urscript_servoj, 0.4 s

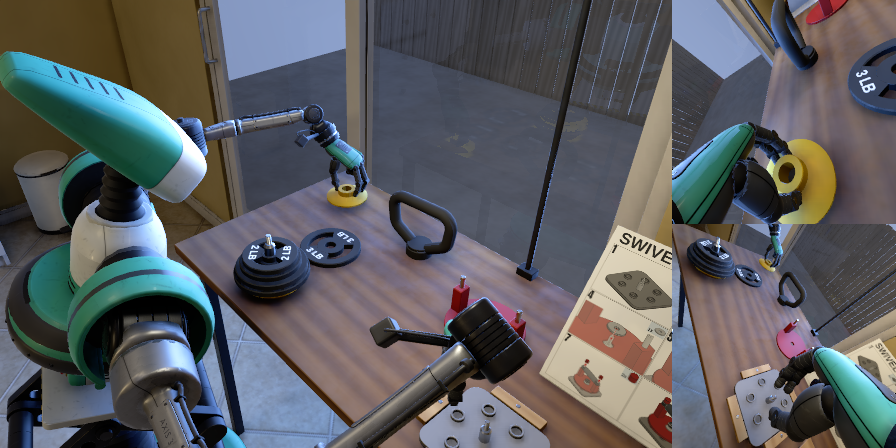R joints -6 87 50 91 118 -96 -47, 438 -456 220, 0 1 -100, 58 82 1, 24, tips 15 27 124, 23 66 125, 6 67 125, -10 40 66, -21 39 59. L joints 94 55 -76 66 107 -64 -45, 657 333 41, 1 0 -100, -65 76 0, 39, tips 15 -18 124, 24 -73 125, 5 -72 125, -10 -40 60, -21 -39 55. Torso joints 148. Base. Camera 113 -829 803, 33 76 -56, 91 -42 -3
servoj([-0.0994, 1.5192, 0.8710, 1.5831, 2.0566, -1.6711, -0.8155]) # right
rq_move(191) # right
set_thumb([0.015, 0.027, 0.124]) # right
set_index([0.023, 0.066, 0.125]) # right
set_middle([0.006, 0.067, 0.125]) # right
set_ring([-0.010, 0.040, 0.066]) # right
set_little([-0.021, 0.039, 0.059]) # right
servoj([1.6425, 0.9676, -1.3204, 1.1489, 1.8711, -1.1253, -0.7856]) # left
rq_move(152) # left
set_thumb([0.015, -0.018, 0.124]) # left
set_index([0.024, -0.073, 0.125]) # left
set_middle([0.005, -0.072, 0.125]) # left
set_ring([-0.010, -0.040, 0.060]) # left
set_little([-0.021, -0.039, 0.055]) # left
set_torso([0.148])
set_base([0.000, 0.000, 0.0000])

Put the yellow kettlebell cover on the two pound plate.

servoj([-0.0983, 1.5163, 0.8725, 1.5839, 2.0550, -1.6733, -0.8157]) # right
set_middle([0.006, 0.066, 0.125]) # right
set_ring([-0.010, 0.040, 0.065]) # right
servoj([1.7055, 1.0708, -1.3094, 1.4216, 1.9526, -1.2606, -0.8416]) # left
rq_move(192) # left
set_thumb([0.019, -0.058, 0.110]) # left
set_index([0.022, -0.053, 0.119]) # left
set_middle([0.005, -0.052, 0.118]) # left
set_ring([-0.010, -0.041, 0.057]) # left
set_little([-0.021, -0.040, 0.053]) # left
set_base([0.000, 0.000, -0.0006])
